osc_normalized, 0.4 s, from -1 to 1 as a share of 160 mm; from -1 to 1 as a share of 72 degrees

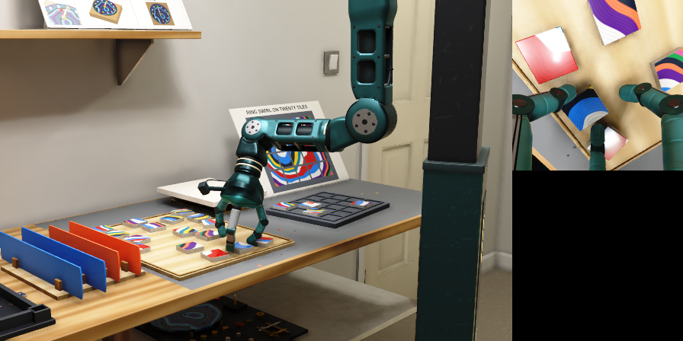R 354 27 35, 21 -8 -97, 14 -98 11, 57, tips 0 -37 153, 32 18 152, -32 18 152. Base. Camera -217 1375 479, 35 -92 -19, -93 -36 0

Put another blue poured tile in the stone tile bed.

[0.000, 0.000, 0.000, 0.000, 0.000, 0.000, 0.57, 0.000, 0.076, -0.002, 0.000, 0.000, 0.000, 0.062, -0.037, 0.001, 0.000, 0.000, 0.000]
